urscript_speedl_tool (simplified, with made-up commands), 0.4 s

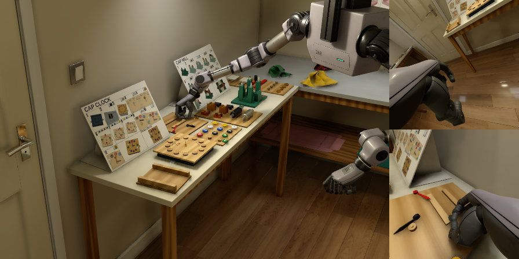R -54 1026 2312, 3 91 -41, -100 3 -1, 0, tips 15 38 108, 21 49 108, 5 44 66, -12 42 59, -27 39 54. L 541 981 1525, 0 100 0, 100 0 1, 28, tips 16 -17 109, 24 -76 110, 5 -43 74, -11 -40 65, -27 -38 59. Base. Camera 1037, 0 42 91, 100 0 0

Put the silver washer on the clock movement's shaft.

right: speedl(in_tool([0.014, -0.001, -0.028, 0.00, 0.00, 0.00]), a=5)
right: rq_move(255)
right: set_thumb([0.000, 0.000, 0.000])
right: set_index([0.000, 0.000, 0.000])
right: set_middle([0.000, 0.000, 0.000])
right: set_ring([0.000, 0.000, 0.000])
right: set_little([0.000, 0.000, 0.000])
left: speedl(in_tool([0.000, 0.000, 0.000, 0.00, 0.00, 0.00]), a=5)
left: rq_move(182)
left: set_thumb([0.000, 0.000, 0.000])
left: set_index([0.000, 0.000, 0.000])
left: set_middle([0.000, 0.000, 0.000])
left: set_ring([0.000, 0.000, 0.000])
left: set_little([0.000, 0.000, 0.000])
set_base([0.000, 0.000, 0.000])
